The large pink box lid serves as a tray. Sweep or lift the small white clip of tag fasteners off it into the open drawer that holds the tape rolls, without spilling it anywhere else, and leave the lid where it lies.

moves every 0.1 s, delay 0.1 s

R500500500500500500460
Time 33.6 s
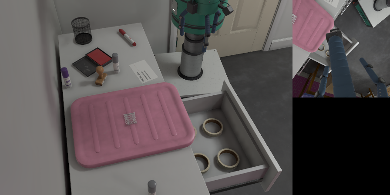C549 R550681482500600500490500599128e565564602

R497501498500500500460
R493503496500500500460
R484507490
R475511484500499500472
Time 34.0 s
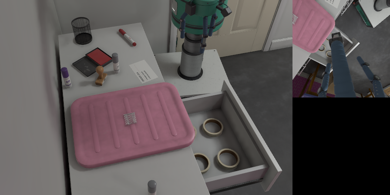C549 R548682481500600500490500599098e565564601

R466515479
R461519476500499500500
R458521475499498500500
R457522474
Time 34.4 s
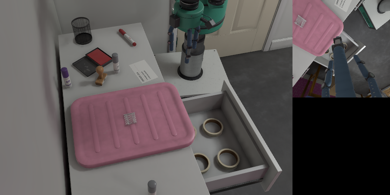C549 R533689472501600501488499599085e558572591

R458522474499498501500
R459524474499497501500
R459527474499497501500
R459528475499497501500
